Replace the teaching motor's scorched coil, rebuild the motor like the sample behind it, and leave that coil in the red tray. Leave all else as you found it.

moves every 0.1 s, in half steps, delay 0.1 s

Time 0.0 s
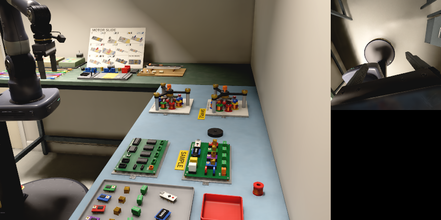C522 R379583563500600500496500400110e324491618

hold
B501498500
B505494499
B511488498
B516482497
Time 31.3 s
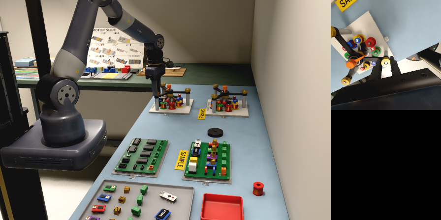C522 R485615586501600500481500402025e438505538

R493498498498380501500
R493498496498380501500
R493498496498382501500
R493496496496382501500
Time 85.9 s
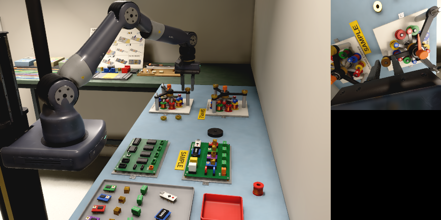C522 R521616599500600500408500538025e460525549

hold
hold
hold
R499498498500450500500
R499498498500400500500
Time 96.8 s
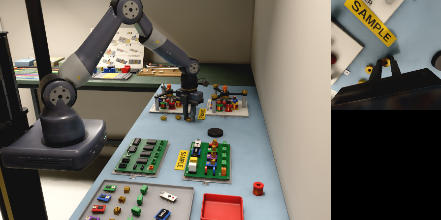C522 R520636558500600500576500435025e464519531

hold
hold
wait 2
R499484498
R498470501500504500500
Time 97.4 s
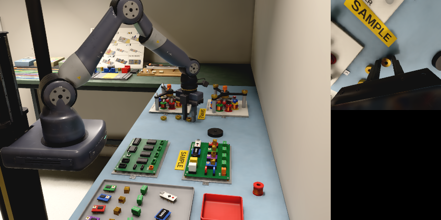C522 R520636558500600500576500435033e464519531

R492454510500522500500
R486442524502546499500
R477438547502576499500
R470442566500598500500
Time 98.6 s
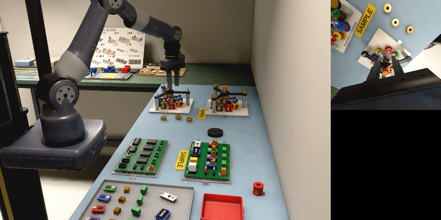C522 R502607596500600500414500449033e446512544

R484484533500586500500
R489490522502562499500
R494494508502532499500
hold
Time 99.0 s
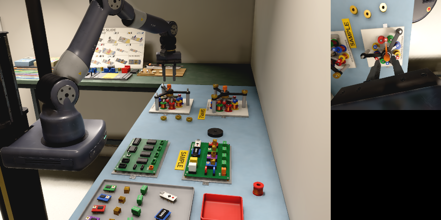C522 R499604603500600500400500505033e445512546

hold
R499498498500500500500
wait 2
R499518498
R498536499
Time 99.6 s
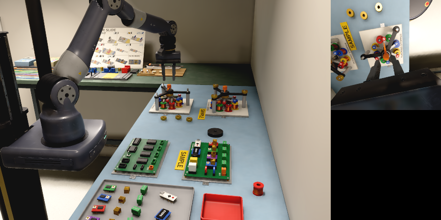C522 R499606603500600500400500506033e446513547

R498540499
R499534498
R499520498
hold
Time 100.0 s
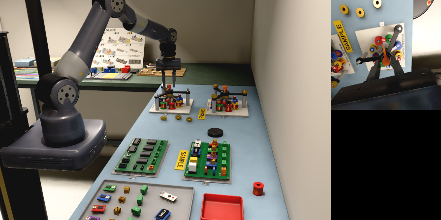C522 R499613603500600500400500506033e447515548

hold
R499498498500500500467
hold
hold
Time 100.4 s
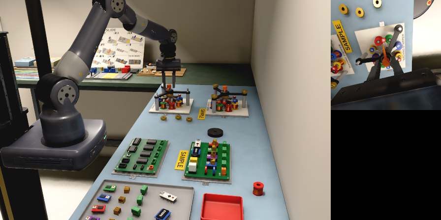C522 R499613603500600500400500506023e447515548

hold
hold
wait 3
R498486499
R498472499
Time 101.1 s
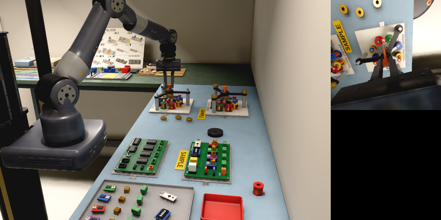C522 R499613603500600500400500506019e447515548

R498458499
R501450498
R507444488
R513444472
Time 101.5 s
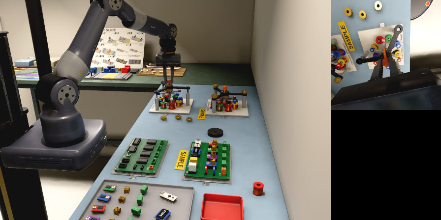C522 R500604602500600500400500506019e445512545

R524452448
R535466429
R541480419
R540488417
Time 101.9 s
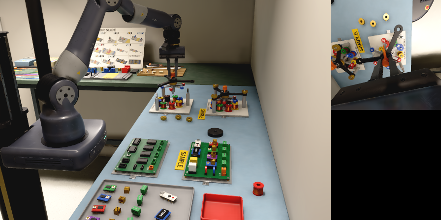C522 R506596590500600500400500506019e446508537

R540494417
R540496417
R542498416
R540498417
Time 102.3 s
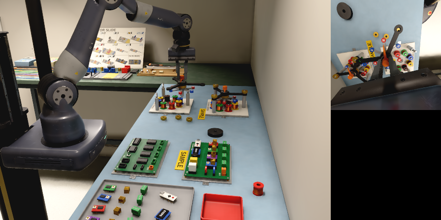C522 R516595572500600500400500506019e449507530

R540498417
R541498414
R540498417
R540496417
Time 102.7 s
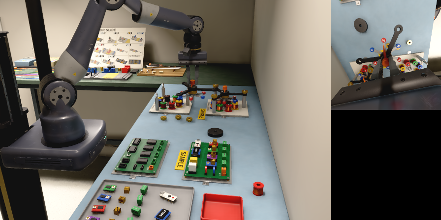C522 R525596554500600500400500506019e453507523

R540496417
R540498417
R539502419
R536506426
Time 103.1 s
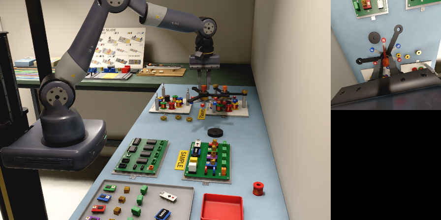C522 R535596536500600500400500506019e458510516

R526516443
R516526460
R506524482
R498516494
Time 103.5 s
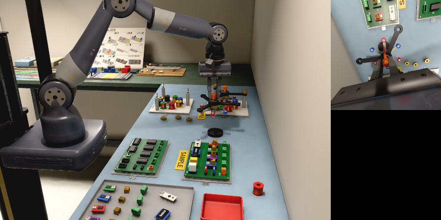C522 R541601525500600500400500506019e462513513

R498504499
hold
hold
hold
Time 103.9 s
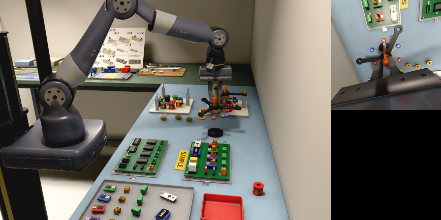C522 R541603525500600500400500506019e463513513

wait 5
R498496499
hold
R496496499
hold
hold
hold
R501508498
R503522497
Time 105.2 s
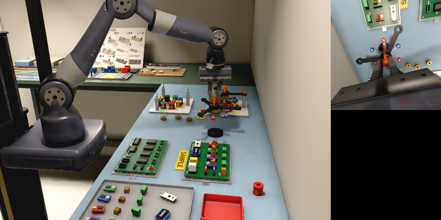C522 R540604525500600500400500506019e463513513

R505530495
R505530495
R503524495
R499518498
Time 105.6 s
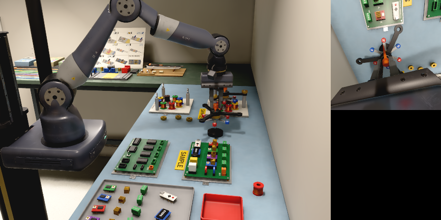C522 R542611524500600500400500506019e466516513

R498516499
R498514499
hold
hold
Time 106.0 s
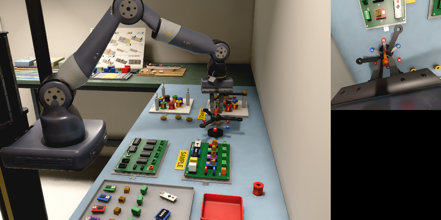C522 R542614524500600500400500506019e467517513

hold
R498504499500500500513
hold
hold
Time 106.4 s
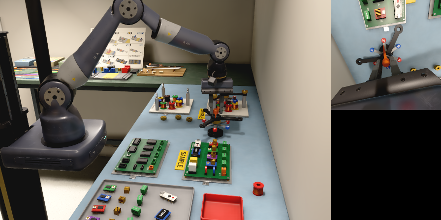C522 R542615524500600500400500506032e468517513

hold
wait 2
R498484501
R495466503500498500503
R484456525500492500500
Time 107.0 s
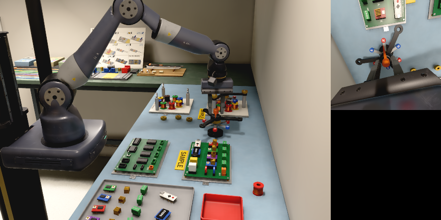C522 R542613524500600500400500506032e466516513

R474456550500482500500
R462476574500470500500
R452498591500462500500
R449510596500460500500
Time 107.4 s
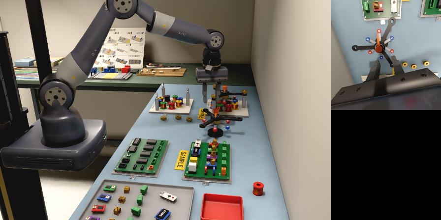C522 R536607537500600500401500489035e460512519

R451514596500458500500
R451516596500458500500
R449516596501458502500
R451518596502458501500
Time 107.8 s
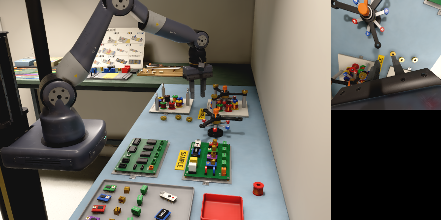C522 R525610559500600499409500458035e456512529

R453518595502460499500
R451516596500460500500
R450514594500460500500
R451516596502458499500
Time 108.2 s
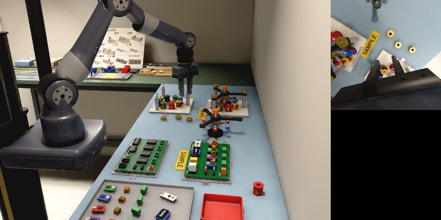C522 R514614581500600499427500432035e453514540

R451518596502458499500
R452516593500460500500
R453516589500460500500
R459512579502458501500
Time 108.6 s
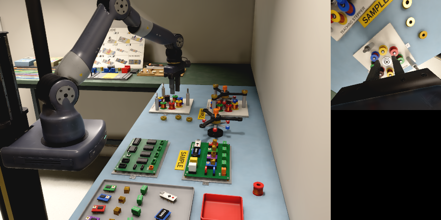C522 R504618602500600499452500412035e450519551

R467510563502460501500
R478508543500468500500
R485504529500478500500
R491500513500488500500
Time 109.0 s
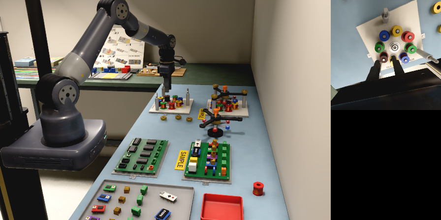C522 R497621615500600500478500403035e449523557

hold
R499498498
hold
hold
hold
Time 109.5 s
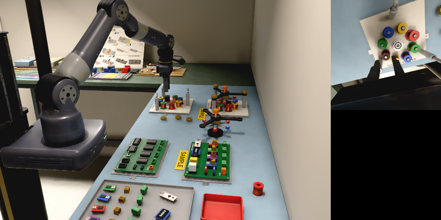C522 R497621616500600500481500402035e449523557

hold
hold
R501498496
hold
R499498498
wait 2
R499524498
R499546498
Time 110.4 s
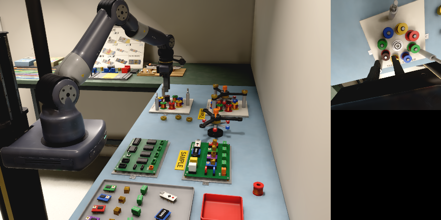C522 R497621616500600500481500402035e449524558

R499550498
R499538498
R499520498
hold
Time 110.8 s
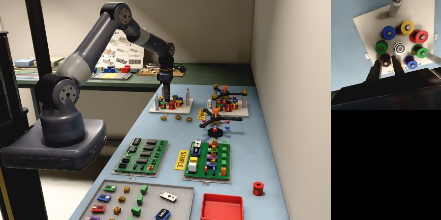C522 R497631615500600499481499402035e451528560

hold
R498498499502500499465
hold
hold
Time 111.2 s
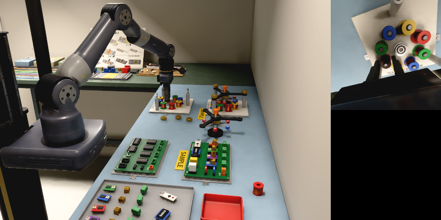C522 R497631616500600500481500402028e451527560

hold
hold
hold
R499484498
R499470498
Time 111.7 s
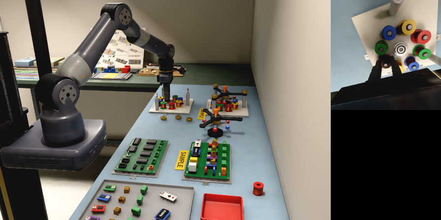C522 R497631616500600500481500402027e451527560

R499458498
R498454494
R502454470
R507460440
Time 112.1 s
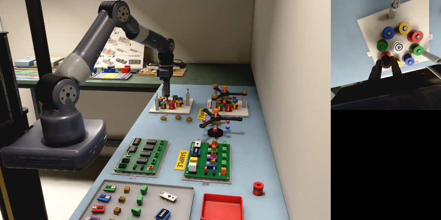C522 R497622615500600500481501402027e449522556

R512470412
R513486393
R515494384
R514496382498500501500
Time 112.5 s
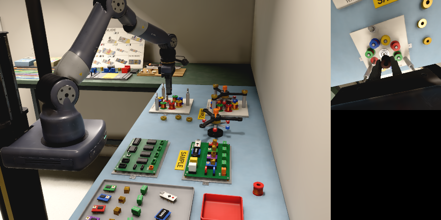C522 R500617595500600501481501402027e448512543

R514498382
R515498384
R515498384
R515498384
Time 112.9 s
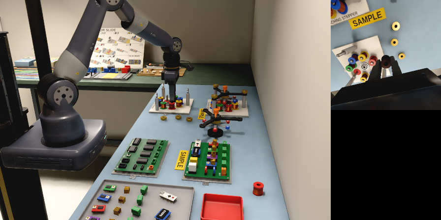C522 R504617569500600501481501402027e447506530

R514496382
R515496384
R515498384
R515498386
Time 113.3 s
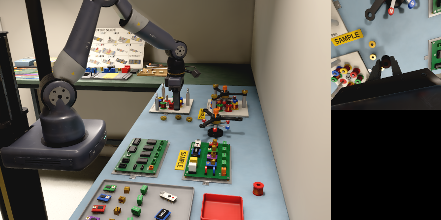C522 R507617544500600501481501402027e447503519

R515498384
R515496384
R515496384
R515498384
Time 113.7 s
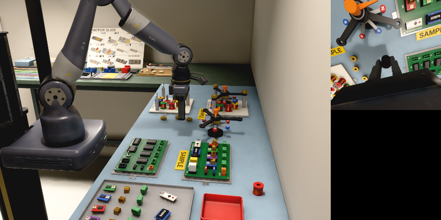C522 R511617518500600501481501402027e448502508

R513498385
R513498385
R515498384
R517498384
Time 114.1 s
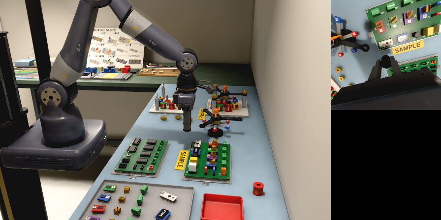C522 R514616493500600501481501402027e450504498

R515498386498500501500
R515496386
R515498386
R515498386
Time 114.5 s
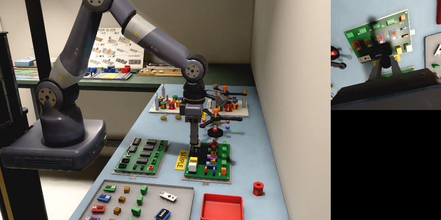C522 R518616467500600500481500402027e454508486

R513498385
R515496384
R515498384
R515498386
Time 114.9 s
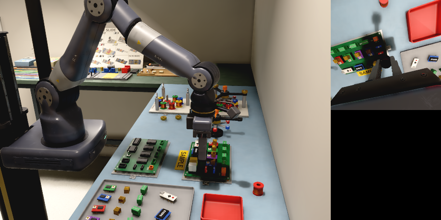C522 R522616442500600501481501402027e458515474

R513500387
R512506391
R510516406
R508526430
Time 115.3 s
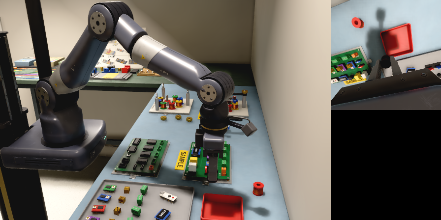C522 R525617417500600501481501402027e462527461

R506528459
R502524483
R499512496
R498502501
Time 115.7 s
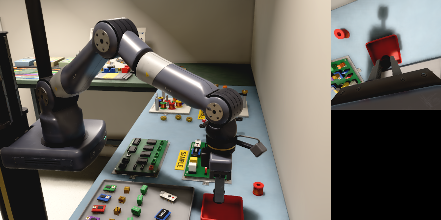C522 R527623409500600500481500402027e464533457

hold
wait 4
R497498505
hold
hold
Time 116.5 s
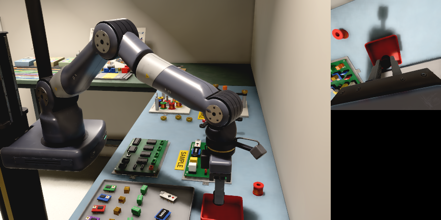C522 R527623410500600500481500402027e464532457

hold
R507510504
R514522507
R512532505
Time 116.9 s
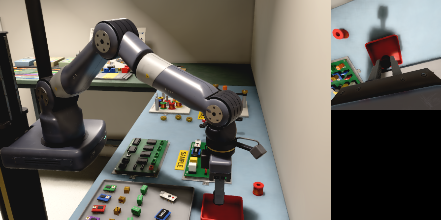C522 R528625410500600500481500402027e466534457

R502532501
R498528501
R498520501
R498510501
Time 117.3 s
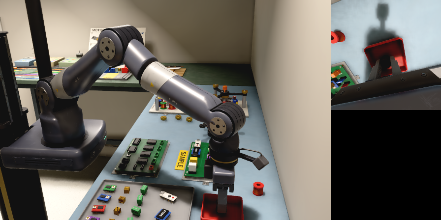C522 R529632410500600500481500402027e467538456

hold
hold
R498500501500500500510
R498500501500500500508
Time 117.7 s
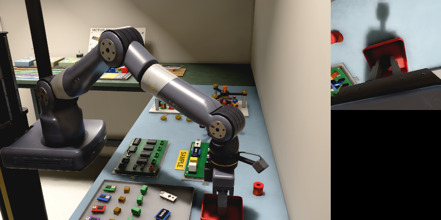C522 R529633410500600500481500402027e467538456

hold
hold
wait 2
R499480502
R502460506500500500505
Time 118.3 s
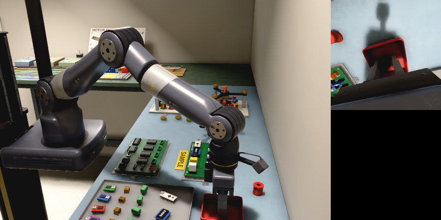C522 R529633410500600500481500402035e467537456

R521446523
R545446544
R565470566
R576498575
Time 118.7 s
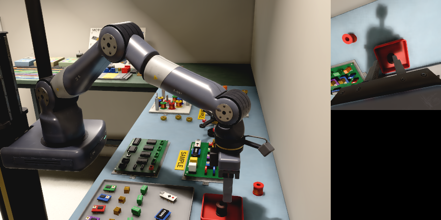C522 R536622417500600500481500402040e470536462

R575512573
R562514562
R543512544
R526506526
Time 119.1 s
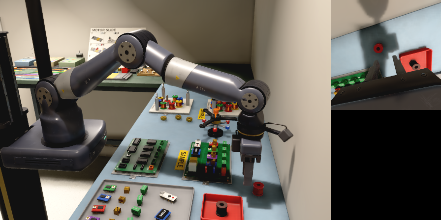C522 R551625432499600500481500402040e478544468

R511502511
R503500503
hold
hold
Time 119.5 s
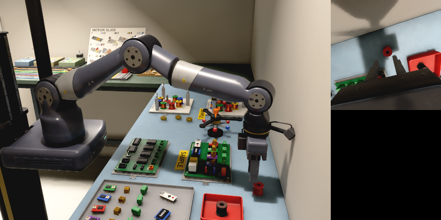C522 R554626435500600500481500402040e479545469

hold
R508500492497500490500
R517502485495500481500
R517512485496500478500
R513524488497500480500
